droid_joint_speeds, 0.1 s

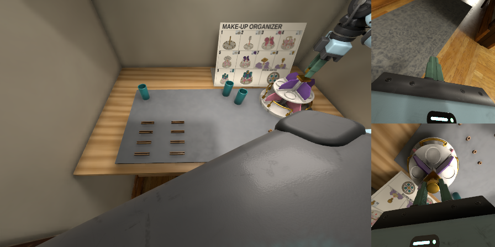R joints 56 91 -17 79 -91 101 130, 382 -675 992, 1 0 -100, -61 79 0, 28. L joints 30 19 -114 39 -85 45 -155, -161 268 388, -82 0 -57, 0 100 0, 0. Torso joints 396. Base. Head -25 56. Camera 182 -30 1288, 51 -24 -83, -42 -91 0

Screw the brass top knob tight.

[-0.05, 0.03, 0.00, 0.03, 0.04, -0.04, 1.92, 1.00, 0.00, 0.00, 0.00, 0.00, 0.00, 0.00, 0.00, 1.00, 0.000, 0.000, 0.000, 0.00, 0.00, 0.00]
